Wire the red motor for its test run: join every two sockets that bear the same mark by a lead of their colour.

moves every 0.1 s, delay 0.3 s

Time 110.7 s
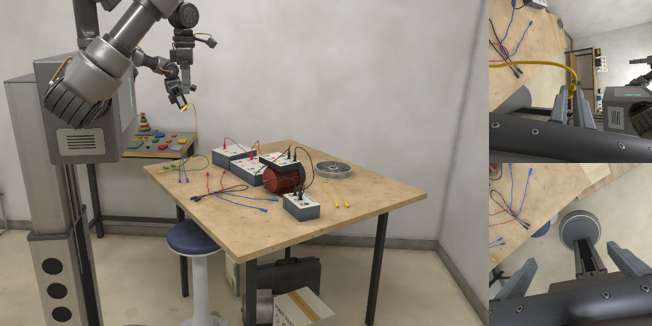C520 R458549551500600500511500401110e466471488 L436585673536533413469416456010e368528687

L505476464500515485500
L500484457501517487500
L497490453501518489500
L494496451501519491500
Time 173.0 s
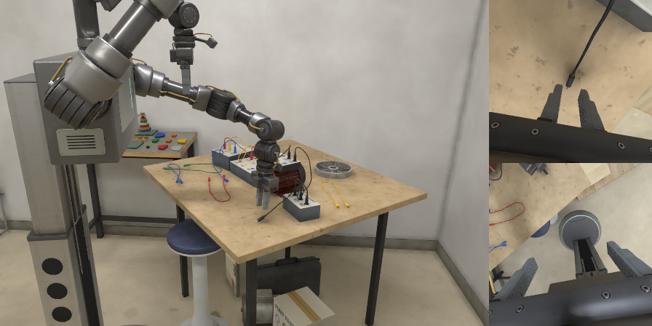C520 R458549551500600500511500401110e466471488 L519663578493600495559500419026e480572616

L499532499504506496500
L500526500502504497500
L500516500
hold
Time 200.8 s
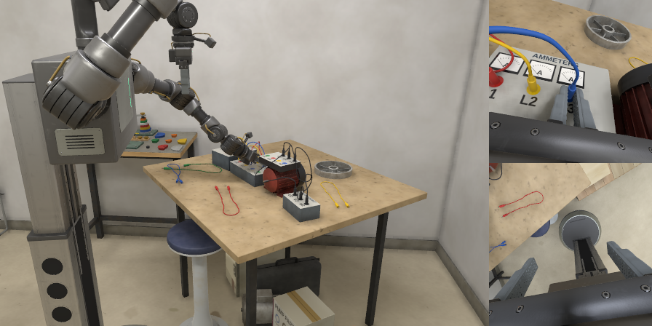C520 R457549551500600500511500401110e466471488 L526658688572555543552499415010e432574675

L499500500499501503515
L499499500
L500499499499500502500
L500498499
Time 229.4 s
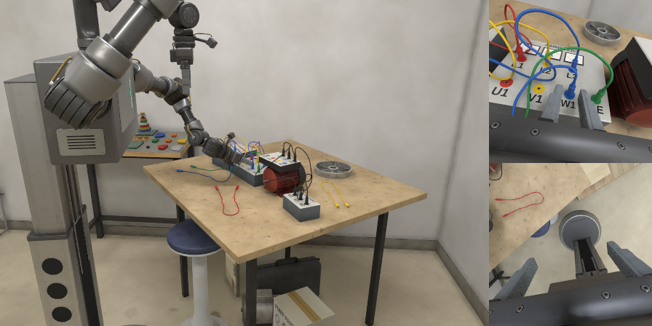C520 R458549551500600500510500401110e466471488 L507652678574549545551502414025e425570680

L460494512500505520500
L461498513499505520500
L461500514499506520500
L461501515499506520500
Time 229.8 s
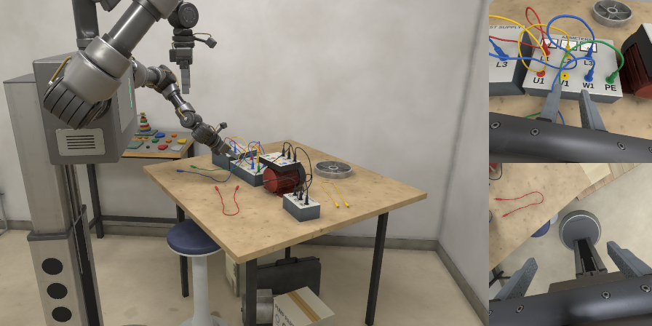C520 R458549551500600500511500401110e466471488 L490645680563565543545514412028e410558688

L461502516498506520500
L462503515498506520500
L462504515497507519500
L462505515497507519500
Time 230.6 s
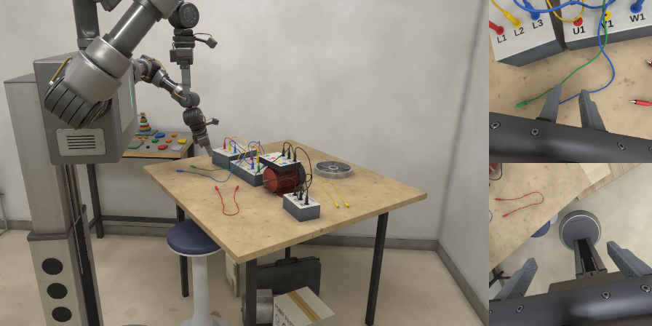C520 R458549551500600500511500401110e466471488 L461647691529591530518526405028e393547691

L461508516494508517500
L460508516494509517500
L460510516493509517500
L460511516493509517500
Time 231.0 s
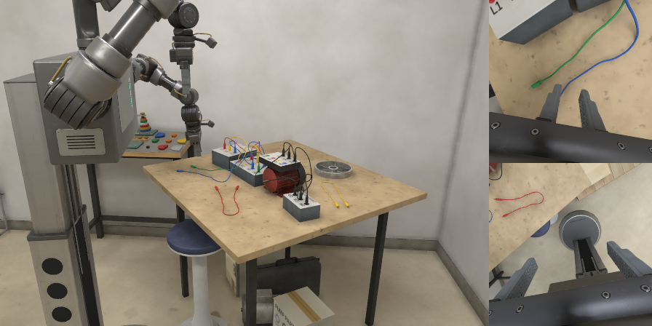C520 R458549551500600500511500401110e466471488 L446649697510597522502522402028e390546691

L458516517492508517500
L458520517492508515500
L467524514493506511500
L478525509496504507500e518508500
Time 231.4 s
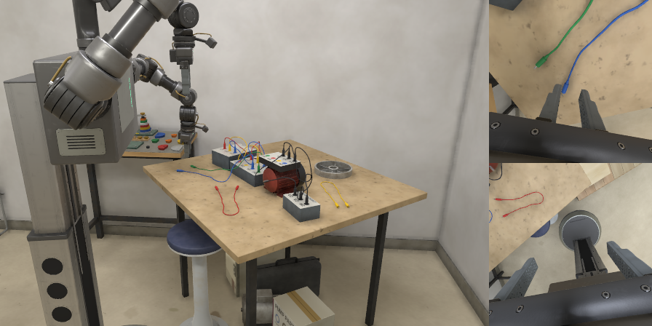C520 R458549551500600500511500401110e466471488 L430653703490599512486511402028e390546691

L490517504498502504500
L498506502500501501500
hold
hold
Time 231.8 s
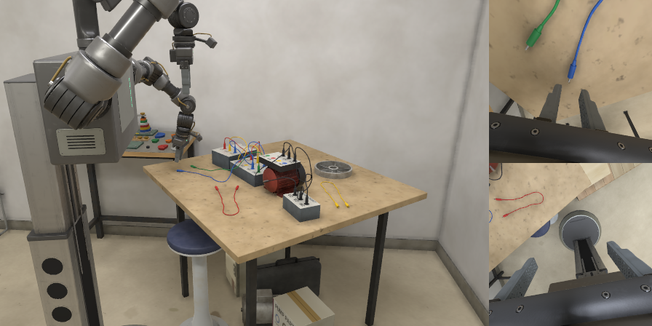C520 R458549551500600500511500401110e466471488 L418663708477597505478500402028e395549690

hold
L502506499502500506500
L504512498503500512500
L507518498504500517500
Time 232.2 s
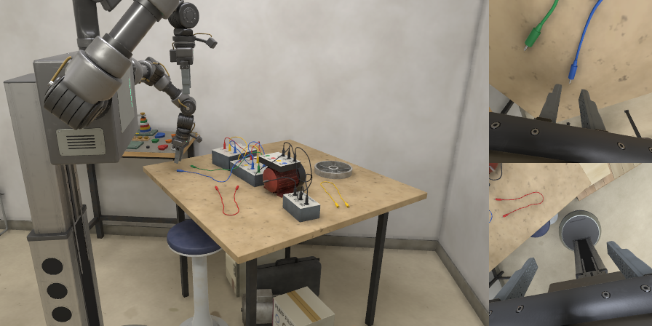C520 R458549551500600500511500401110e466471488 L418663708477597505478500403028e397550690

L507521498504499517500
L505523498503500512500
L502521498502500506500
L499513500
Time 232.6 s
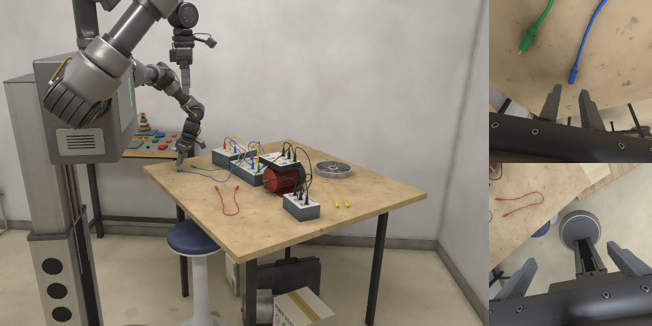C520 R458549551500600500511500401110e466471488 L419668708461592508478500402028e409555688

L499506500
hold
L500500499500500500472
hold
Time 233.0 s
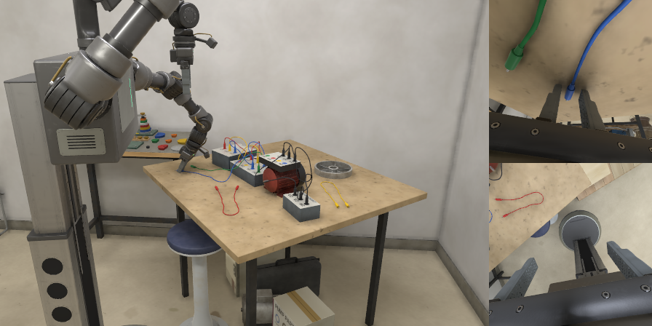C520 R458549551500600500511500401110e466471488 L420675708454588510478500402028e421564683

L500499500
hold
L500496500500500499500
L501482498499500498500
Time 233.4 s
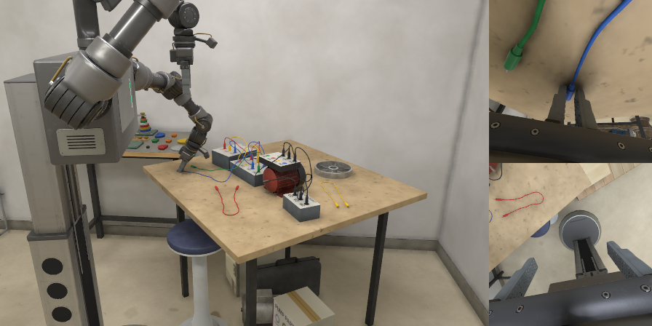C520 R458549551500600500511500401110e466471488 L420675708454588510478500402011e421564683

L503467496498499495500
L508460488495499490500
L512462481492498486500
L516469474490498483500
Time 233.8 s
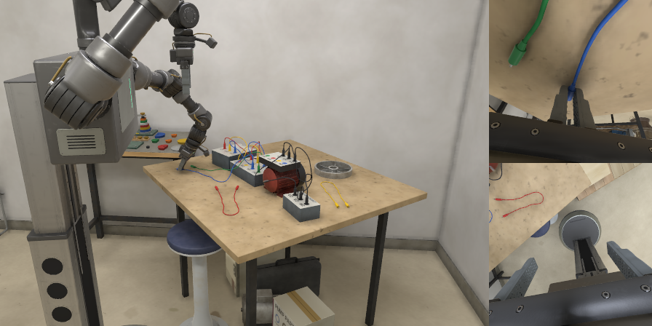C520 R458549551500600500511500401110e466471488 L421671707455589510478500402010e420562684

L519475471490498482500
L522478469490499482500
L525478467490500482500
L528477464489500482500
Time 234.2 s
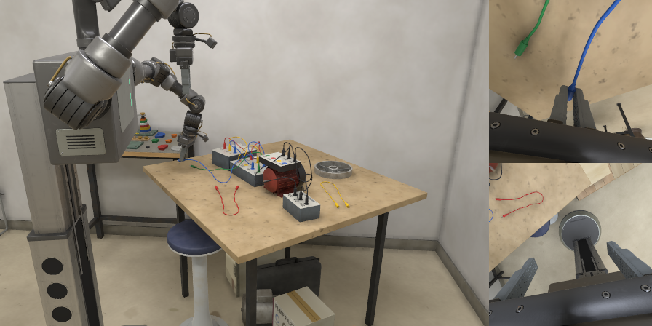C520 R458549551500600500511500401110e466471488 L426658700473596500480494402010e403550690

L530475460489501482500
L532473458489502483500
L535473456490503483500
L538474455491504485500
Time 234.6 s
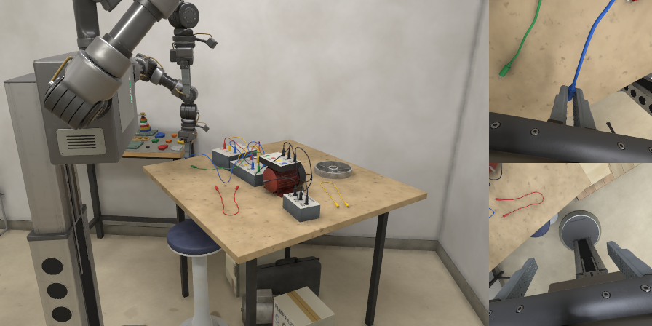C520 R458549551500600500511500401110e466471488 L435649687497599487478487403010e389545691

L539475455492505486500
L540476455492505487500
L540477456493505488500
L540479457494505489500
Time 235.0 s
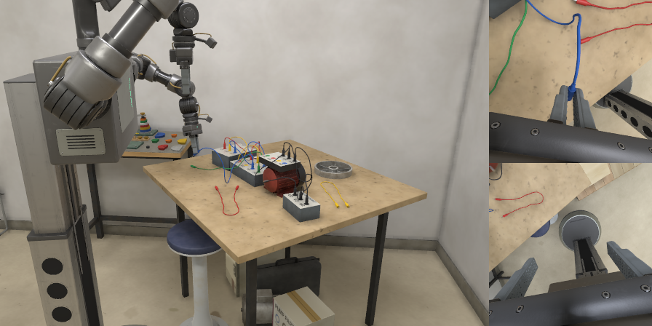C520 R458549551500600500511500401110e466471488 L449639670517595475470481407010e383543690

L541479457495504489500
L541480457496503489500
L541480457497503489500
L541480457498501488500e530500499
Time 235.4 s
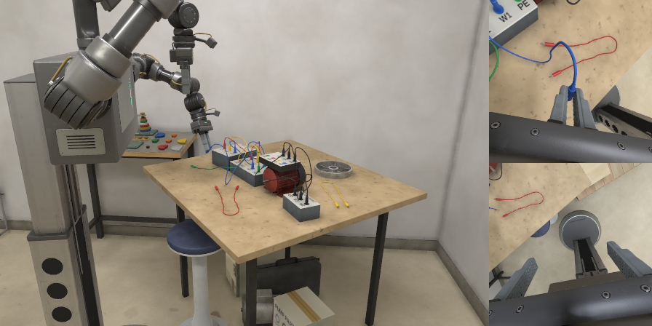C520 R458549551500600500511500401110e466471488 L465630654530589466460479411010e388544691

L541480457498500488500e532499498
L542480458499497487500e535499496
L542481460499495487500
L544480461499492486500
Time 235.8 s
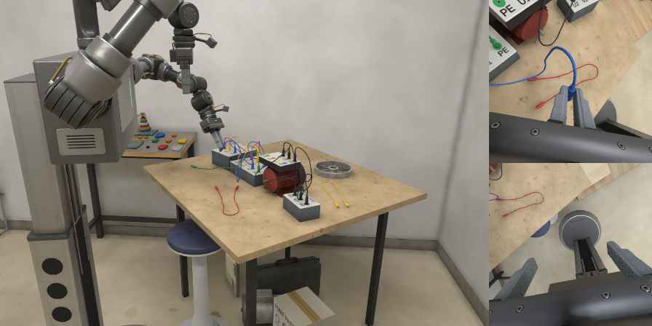C520 R458549551500600500511500401110e466471488 L481622637542583462455482412010e398545691

L545481465500489486500
L545483473500486486500
L543486483500484487500
L540490495500483489500
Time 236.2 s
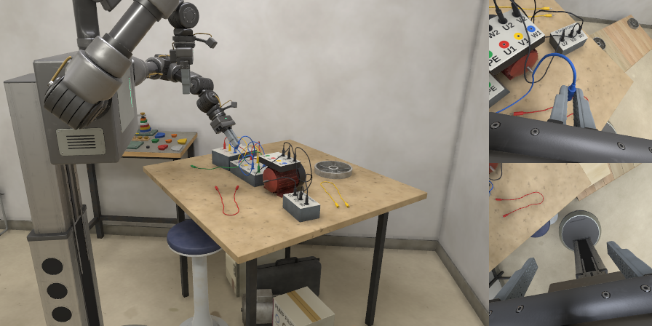C520 R458549551500600500511500401110e466471488 L498615622558573465459489409010e412545689

L537494505501482490500e528505488
L533497513502481491500e524506489
L531499517502481492500e522507489
L530500519502481492500
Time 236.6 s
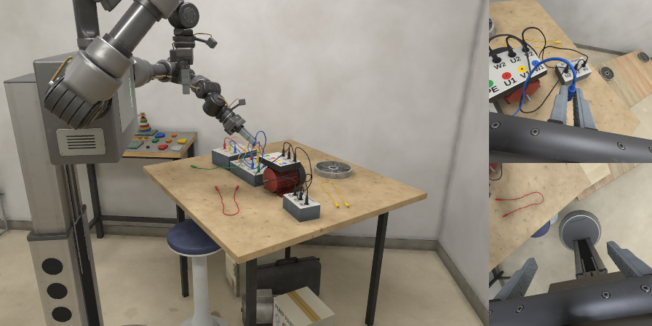C520 R458549551500600500511500401110e466471488 L515610616575563479478494403010e427548684

L532498520502481492500
L535497521502481491500
L536499520502482492500
L529511516503486495500
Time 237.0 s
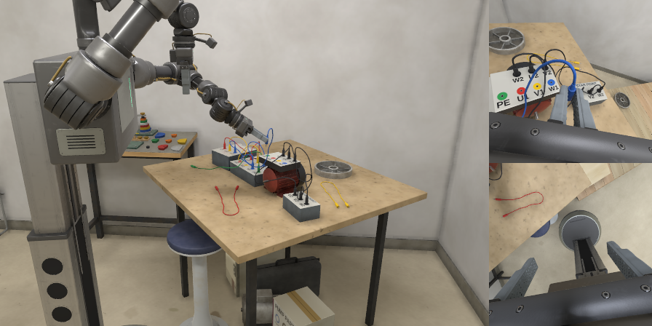C520 R458549551500600500511500401110e466471488 L527609623584554501503497400010e436551680

L520520510502490499500
L509518505
L502508502501498500500
hold
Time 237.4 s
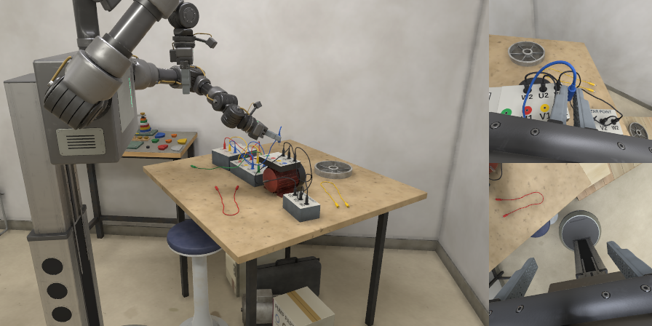C520 R458549551500600500511500401110e466471488 L539611630586547521524499403010e445555674

L499499499500500500500
hold
hold
hold
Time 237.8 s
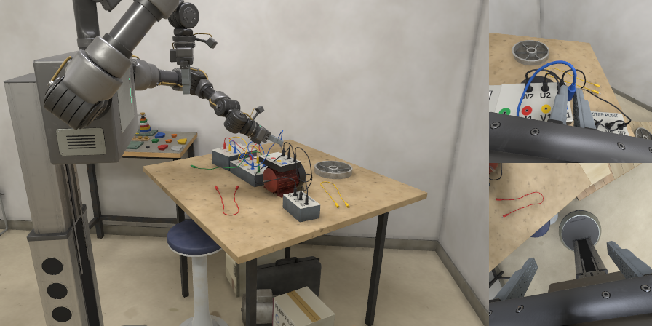C520 R458549551500600500511500401110e466471488 L541615631585547524527500404010e448558671

L508504502e505499496
L514509505e508499494
L513518504
L506525501
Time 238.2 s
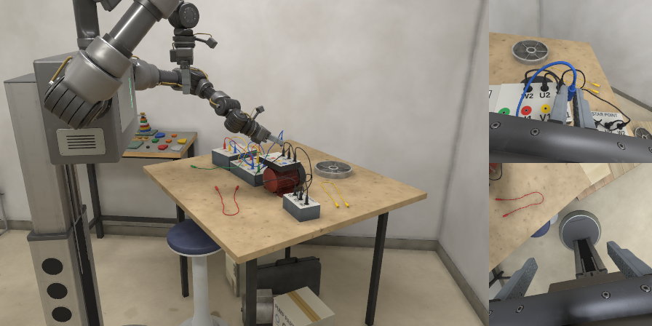C520 R458549551500600500511500401110e466471488 L541615631585547524527500404010e448558671

L501527500
L499523500
L499518500
L499512500
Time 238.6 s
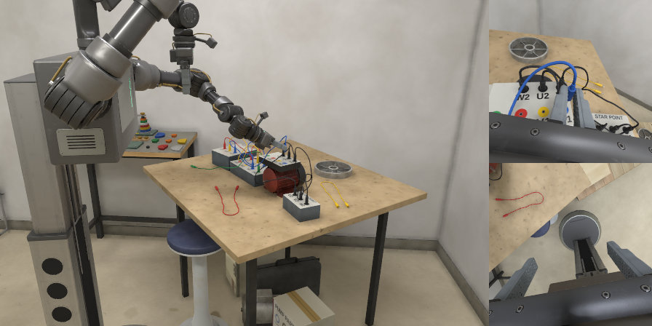C520 R458549551500600500511500401110e466471488 L545622632585547524527500404010e451559669

L501508499
L501507500
L502506500
L501506500
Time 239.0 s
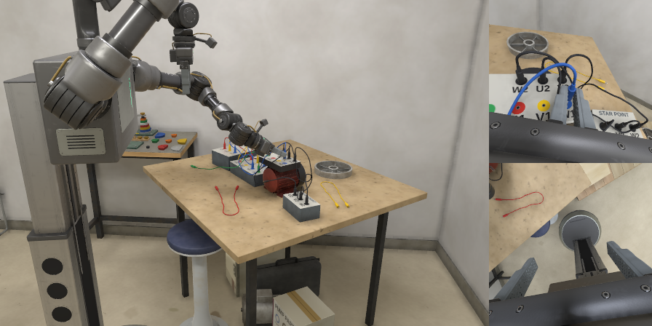C520 R458549551500600500511500401110e466471488 L545629632585547524527500404010e452562667

L501508500
L500512500
L500519500
L501522500
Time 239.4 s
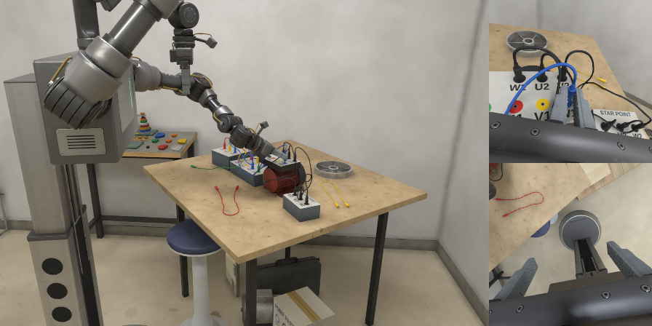C520 R458549551500600500511500401110e466471488 L546631632585547524527500404010e452564666

L501518500
hold
hold
hold
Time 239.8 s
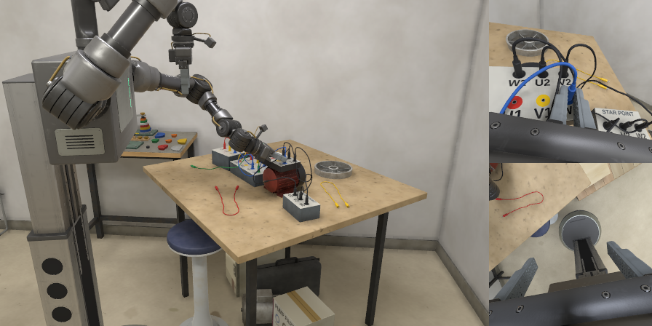C520 R457549551500600500511500401110e466471488 L545634632586545525528500404011e453566665

hold
L501507500
L501501500500501504515
L501500500
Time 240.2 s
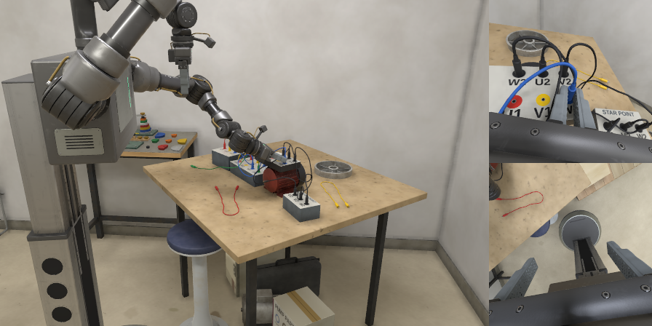C520 R457549551500600500511500401110e466471488 L545634632586544525528500404010e453566664

hold
hold
L497497499
L487487499501500501500
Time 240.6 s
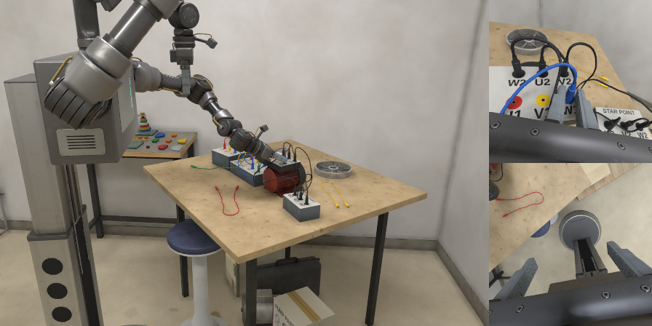C520 R458549551500600500510500401110e466471488 L546634632585547524527500404023e453566665

L475477502502500503500
L463474511504501508500e475479526
L456478521507503513503e471477527
L454485530509504516500e471477525
